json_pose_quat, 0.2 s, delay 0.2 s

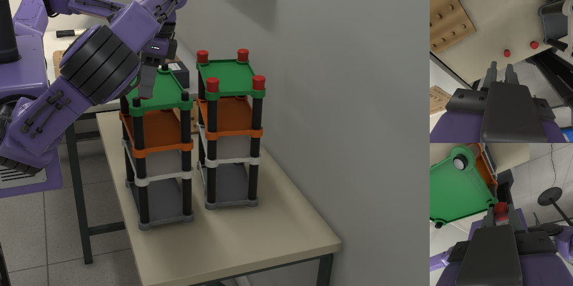R 325 -116 396, -23 5 -97, -20 -98 0, 31. L 401 299 222, 0 0 -100, -64 -77 0, 22. Base. Camera 137 -1114 821, 29 83 -49, 95 -32 1
{"right": {"position": [0.325, -0.116, 0.396], "rotation": [0.011, -0.988, 0.098, 0.118], "gripper": 0.031}, "left": {"position": [0.401, 0.299, 0.222], "rotation": [0.001, 0.940, -0.341, 0.001], "gripper": 0.022}, "base": [0.000, 0.000, 0.000]}

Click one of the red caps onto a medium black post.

{"right": {"position": [0.309, -0.083, 0.398], "rotation": [0.004, -0.992, 0.024, 0.121], "gripper": 0.021}, "left": {"position": [0.401, 0.300, 0.222], "rotation": [0.002, 0.940, -0.341, 0.001]}}
